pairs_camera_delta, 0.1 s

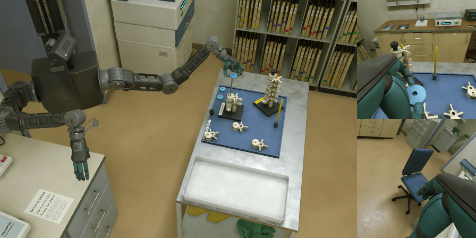R -397 207 1579, 5 71 71, 9 70 -71, 96, tips 15 -12 123, 21 106 124, 4 106 125, -13 107 122. L 309 -234 2040, 9 95 31, -99 11 -6, 21, tips 17 -22 107, 17 -71 108, 6 -45 65, -10 -43 57. Base. Camera 1604, -2 -69 -72

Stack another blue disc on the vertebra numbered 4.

R: position x=+0 y=+0 z=+0 thumb thumb_x=+0 thumb_y=+0 thumb_z=+0 | L: position x=-6 y=+8 z=-1 rotation rx=-0.2 ry=+0.0 rz=+0.3 grip=-15 thumb thumb_x=+1 thumb_y=-3 thumb_z=-1 index index_x=+1 index_y=+5 index_z=-2 middle middle_x=+0 middle_y=+0 middle_z=-1 ring ring_x=+0 ring_y=+0 ring_z=-1
